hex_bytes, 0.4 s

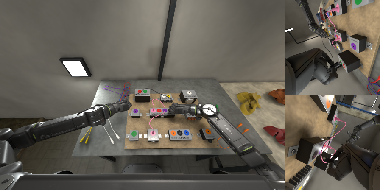R 192 527 350, -42 42 81, -89 -2 -45, 1, tips 15 29 90, 15 48 91, 6 37 53, -9 35 47, -18 35 42. L -102 474 341, 7 45 89, -100 -1 8, 0, tips 15 -30 90, 15 -48 92, 5 -38 53, -8 -36 47, -18 -35 43. Base. Head 0 50. Camera 621, 0 77 64, 100 0 0

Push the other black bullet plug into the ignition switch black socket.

7FD809804800800800FFF80080080080080080080080080080080080080080080080481780F800800800FFF800800800800800800800800800800800800800800800800800800800800
